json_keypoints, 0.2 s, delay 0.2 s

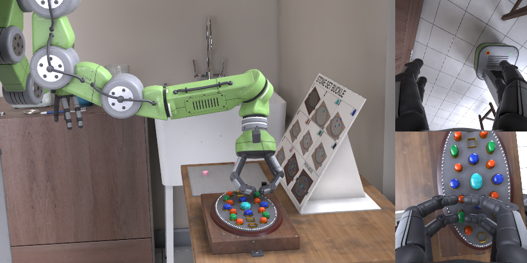R 420 -506 54, -22 -36 -91, -87 50 1, 6, tips 18 -11 131, 18 11 131, -18 12 131, -18 -12 131. L 277 426 87, 0 0 -100, 0 -100 0, 126, tips 18 74 147, 18 -74 147, -18 -74 147, -18 74 147. Base. Camera -367 -1688 541, 46 86 -23, 87 -48 -4
{"right": {"points": [445.9, -462.1, 162.8, 431.3, -512.2, 53.9, 408.7, -499.1, 54.1], "thumb": [18.4, -11.3, 130.5], "index": [18.4, 10.8, 130.5], "middle": [-18.4, 12.0, 130.8], "ring": [-18.4, -11.9, 130.8]}, "left": {"points": [277.4, 426.1, 206.8, 277.2, 353.2, 86.7, 277.3, 499.3, 86.8], "thumb": [18.4, 74.0, 146.6], "index": [18.4, -74.1, 146.5], "middle": [-18.4, -74.1, 146.5], "ring": [-18.4, 74.1, 146.5]}, "base": [0.0, 0.0, 0.000]}

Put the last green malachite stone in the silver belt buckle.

{"right": {"points": [445.8, -462.2, 156.7, 431.5, -512.2, 47.8, 408.7, -499.1, 47.9], "index": [18.4, 11.0, 130.7], "middle": [-18.4, 4.0, 126.8], "ring": [-18.4, -5.0, 127.0]}, "left": {"points": [277.3, 426.5, 206.6, 277.2, 353.4, 86.7, 277.2, 499.5, 86.6]}}
